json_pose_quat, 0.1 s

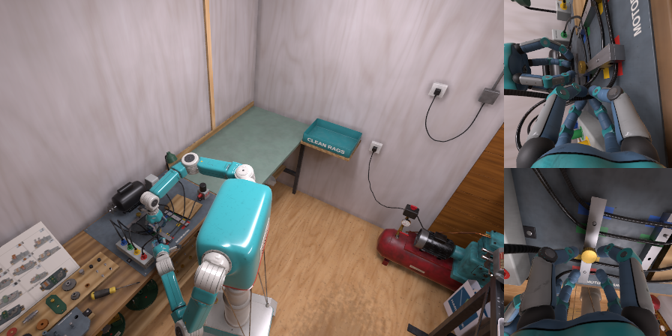R 474 -56 936, 0 0 -100, -81 -59 0, 40, tips 0 -27 123, 27 0 123, 0 26 123, -26 0 123. L 426 21 919, 59 -73 -33, -74 -33 -59, 9, tips 0 11 123, 10 0 122, 0 -11 122, -12 0 123. Base. Camera -221 782 2226, 16 -74 -65, -97 -24 4
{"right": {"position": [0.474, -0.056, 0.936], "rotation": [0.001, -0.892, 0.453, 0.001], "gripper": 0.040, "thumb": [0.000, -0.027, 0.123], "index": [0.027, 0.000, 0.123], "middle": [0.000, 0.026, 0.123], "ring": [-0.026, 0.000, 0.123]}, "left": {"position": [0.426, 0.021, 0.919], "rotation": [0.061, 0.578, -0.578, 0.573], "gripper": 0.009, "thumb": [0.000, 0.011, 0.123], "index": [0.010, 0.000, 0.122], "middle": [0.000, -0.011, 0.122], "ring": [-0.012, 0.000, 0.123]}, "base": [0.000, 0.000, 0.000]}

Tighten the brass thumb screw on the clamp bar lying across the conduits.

{"right": {"position": [0.475, -0.056, 0.931], "rotation": [0.001, -0.894, 0.449, 0.001], "middle": [0.000, 0.027, 0.123], "ring": [-0.027, 0.000, 0.123]}, "left": {"position": [0.425, 0.021, 0.919], "gripper": 0.000, "thumb": [0.000, 0.001, 0.117], "index": [-0.003, 0.000, 0.115], "middle": [0.000, 0.002, 0.115], "ring": [0.003, 0.000, 0.115]}}
